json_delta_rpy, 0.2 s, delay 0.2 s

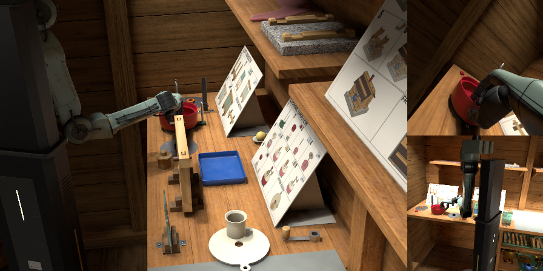R 570 -226 79, 41 6 -91, 89 17 42, 21, tips 20 35 148, 27 75 149, 6 74 149, -16 74 145. Base. Camera -1259 -905 954, 86 26 -44, 26 -96 -4

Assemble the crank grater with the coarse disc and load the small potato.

{"arm": {"grip": 0.41, "thumb": {"thumb_x": 0.0, "thumb_y": -1.7, "thumb_z": -0.4}, "index": {"index_x": -0.1, "index_y": 1.9, "index_z": -0.2}, "middle": {"middle_x": 0.0, "middle_y": 2.1, "middle_z": -0.1}, "ring": {"ring_x": -0.1, "ring_y": 2.4, "ring_z": 0.3}}}
